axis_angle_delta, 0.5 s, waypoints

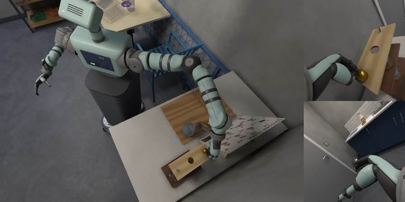R 298 -333 197, 67 73 -10, 69 -67 -28, 81, tips 13 -10 103, 18 89 104, 3 90 105. L 385 724 301, 1 0 -100, -94 -35 -1, 0, tips 9 -43 98, 18 -45 103, 6 -48 104. Base. Camera 628 492 1115, -46 -13 -88, -31 95 3

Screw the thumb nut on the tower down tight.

right position: -0.1 -0.1 0.0; rotation: 0.74 -0.67 -0.03 0.1
left position: -0.1 -0.2 -0.1; rotation: -0.15 0.98 -0.10 0.2; gripper: 3.7; thumb: 0.6 3.4 0.6; index: 0.2 -1.5 0.2; middle: 0.0 -1.4 0.2
base: 0.0 0.0 0.0
